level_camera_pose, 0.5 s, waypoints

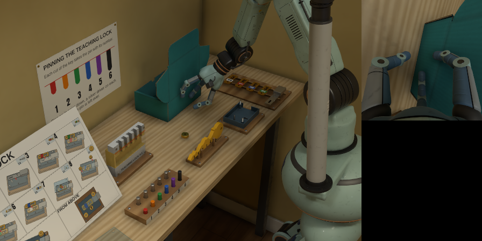R 36 1045 1640, -65 75 -5, -57 -44 69, 54, tips 0 -35 147, 30 17 147, -30 18 147. Base. Camera 1101, 0 57 82, 100 0 0
R509761660435575495443456569054t500500500i500500500m500500500 B500500500

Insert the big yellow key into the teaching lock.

R505761663432573497446453569054
